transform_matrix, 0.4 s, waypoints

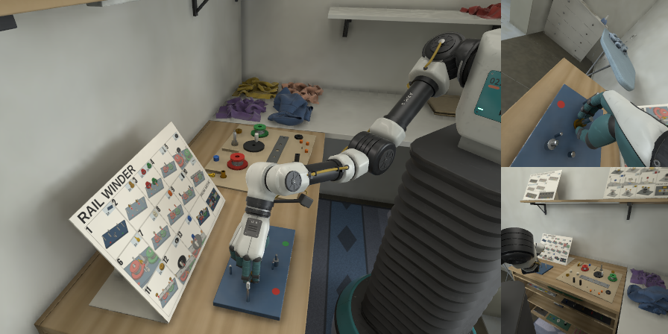R 667 -128 37, 5 2 -100, 76 65 5, 14, tips 16 33 124, 24 62 124, 7 63 125, -10 43 56, -22 42 51. Base. Camera 936 280 642, -45 -71 -54, -85 53 0
matrix: -0.648 0.760 0.054 0.667 0.762 0.648 0.020 -0.128 -0.020 0.054 -0.998 0.037; gripper: 0.014; thumb: 0.016 0.033 0.124; index: 0.024 0.062 0.124; middle: 0.007 0.063 0.125; ring: -0.010 0.043 0.056; little: -0.022 0.042 0.051
base: 0.000 0.000 0.000

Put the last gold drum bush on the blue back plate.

matrix: -0.648 0.760 0.054 0.666 0.762 0.648 0.020 -0.127 -0.020 0.054 -0.998 0.037; gripper: 0.020; thumb: 0.015 0.029 0.124; index: 0.024 0.064 0.124; middle: 0.007 0.065 0.125; ring: -0.010 0.040 0.061; little: -0.022 0.040 0.056
